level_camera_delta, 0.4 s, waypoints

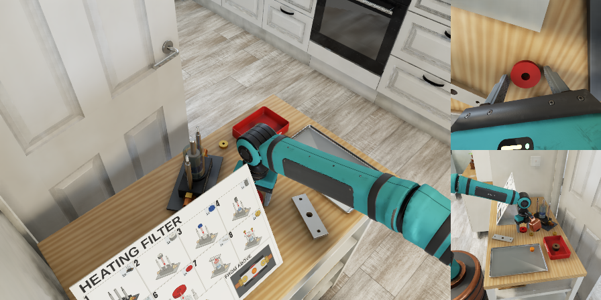R 79 879 594, 0 100 0, -93 0 36, 72. Camera 893, 0 75 66, 100 0 0

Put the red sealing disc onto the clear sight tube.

R499493500500500500472
